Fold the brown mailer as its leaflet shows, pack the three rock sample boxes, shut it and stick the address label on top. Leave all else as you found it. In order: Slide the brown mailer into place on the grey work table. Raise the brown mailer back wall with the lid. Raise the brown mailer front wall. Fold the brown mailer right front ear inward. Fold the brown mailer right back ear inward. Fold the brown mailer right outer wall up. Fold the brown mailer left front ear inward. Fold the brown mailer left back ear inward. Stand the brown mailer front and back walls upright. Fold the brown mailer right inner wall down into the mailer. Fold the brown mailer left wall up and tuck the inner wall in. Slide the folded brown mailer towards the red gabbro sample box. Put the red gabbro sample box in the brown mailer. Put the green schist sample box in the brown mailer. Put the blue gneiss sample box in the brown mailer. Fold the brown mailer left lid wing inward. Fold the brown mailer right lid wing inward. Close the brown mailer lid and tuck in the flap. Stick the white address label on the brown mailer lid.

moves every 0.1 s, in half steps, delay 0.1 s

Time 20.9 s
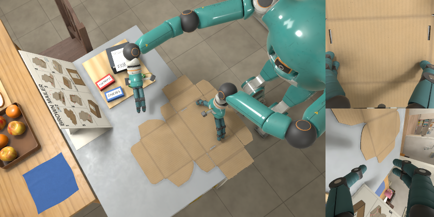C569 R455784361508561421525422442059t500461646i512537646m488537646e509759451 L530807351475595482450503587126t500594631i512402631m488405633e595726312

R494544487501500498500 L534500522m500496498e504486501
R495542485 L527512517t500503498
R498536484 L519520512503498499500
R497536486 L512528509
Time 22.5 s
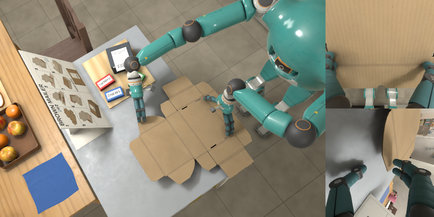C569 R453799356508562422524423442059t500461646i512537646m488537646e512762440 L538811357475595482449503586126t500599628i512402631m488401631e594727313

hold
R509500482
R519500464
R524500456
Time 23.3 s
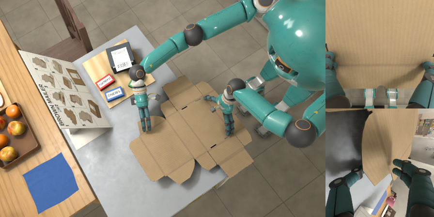C569 R460799344508561422525423442059t500461646i512537646m488537646e514763436 L539811357475595482449503586126t500599628i512402631m488402631e594727313

R514482497496488516500t500503500 L513456488494504510500t500488510i500513509m500513509
R510480506495486517500t500504499i500497500m500497500 L509452484490504515500t500487509i500511507m500511507
R509482504496488516500t500510498i500492499m500492499 L497458480487502521500t500487508i500513508m500513508
R506488502497492512500t500501500i500499500m500499500 L481470473483502527500t500488507i500513507m500513507e510478502
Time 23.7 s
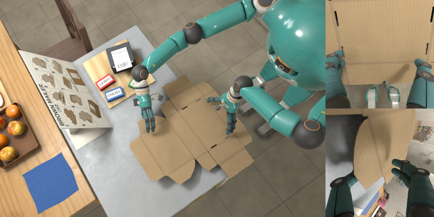C569 R463795343508560421538424446053t500465645i512535646m488535646e513764439 L540803354467592478451503587126t500585639i512416640m488415640e598722310

R506490502496494509500t500498501 L465480469476502533500t500490505i500511505m500511505e499484508
R503492503497494507500t500494502i500503501m500503501 L457490468475500535500t500492503i500511503m500510503
R504494501t500496501 L454500469478498534500t500494501i500512501m500511501
R503496499499498502500t500499500 L459510473480500529500t500495500i500511500m500512500
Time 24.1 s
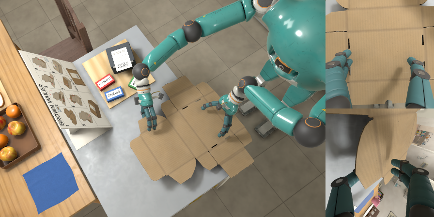C569 R464793343508559420545426450053t500464646i512534647m488534647e512765442 L532798347445576464450505587126t500573646i512430647m488429646e599719311

R502498501499498502500 L466516478484500524500t500495500i500504500m500505500
R502500501499498502500 L474524483490500515500t500493500
R500500500 L483528489494500509500t500491502i500508501m500507501
L493530495t500499500i500502500m500502500
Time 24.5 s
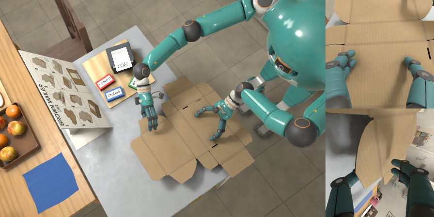C569 R464792343508559420547427451054t500463646i512534647m488534647e512765442 L525802343435563457449507586111t500566646i512437647m488437647e595725313

Rt500501500 L497528497t500497500m500502500
L499522497t500491501i500504500m500508501
L501516498t500483502i500512501m500515502
Rt500502499 Lt500482502i500513501m500517502
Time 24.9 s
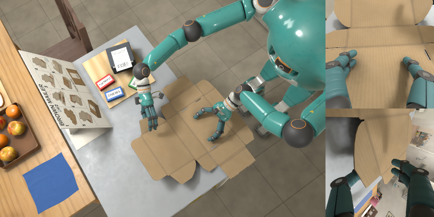C569 R464792343508559420547426451054t500463646i512534647m488534647e512765442 L524805342434561456449506586106t500563646i512443647m488437646e593729313

Lt500487501i500506501m500513502
R502498501499498502500t500501500i500496500m500496500 Lt500496500i500497500m500507502
R514486501493488517500i500495500m500495500 Lt500501499i500493499m500505501
R526472504489478532500i500495500m500495500 Lt500503499i500493499m500503501
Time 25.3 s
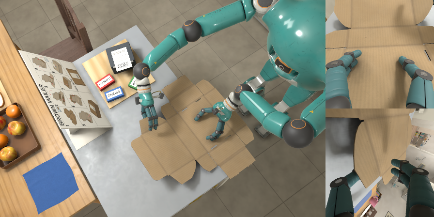C569 R465792343509558419549427453052t500463645i512533647m488533647e512765443 L524805342434561456449506586091t500553647i512449648m488440646e593729313

R533464509489472539500i500499500m500499500 Lt500504499i500494499
R535464510489470539500t500508499i500496499m500496499 Lt500505500m500502501
R533468513491470539500t500517496i500490497m500490497 Lt500506500i500497500m500501501
R535470516493472540500t500526493i500484495m500484495
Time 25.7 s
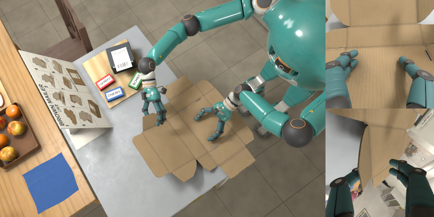C569 R472784345509554416576442471048t500463646i512528646m488528646e511767452 L524805342434560455448507585095t500554646i512443647m488440646e593729313

R536470519494472541500t500524493i500486496m500486496 Lt500506499i500498500
R537474521499472540500t500519495i500488498m500488498 Lt500506499
R536478523501470541500t500491504i500511504m500511504 Lm500500501
R535482525503470540500t500485506
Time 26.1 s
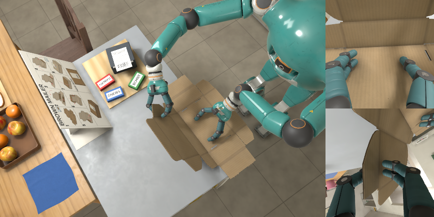C569 R479778350510555417595469491011t500485641i512513643m488513643e510766460 L524805342434561455448507585098t500556646i512441647m488440647e593729313

R536484527503472540500t500484505
R539484533503472540500t500492503
R542486536502470539500t500496501e502498539
R545488539501470541500t500500501 Le501502498
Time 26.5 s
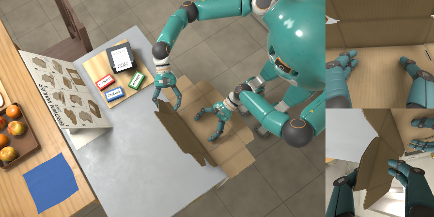C569 R488774357510560420599500512044t500465647i512527647m488527647e509764468 L524805342434561455448507585098t500556646i512441647m488440647e593729313

R550496542500472539500t500503499 Li500499500
R555498546498474532500t500505499
R559506547499478525500t500506498
R559512545499484519500t500507498
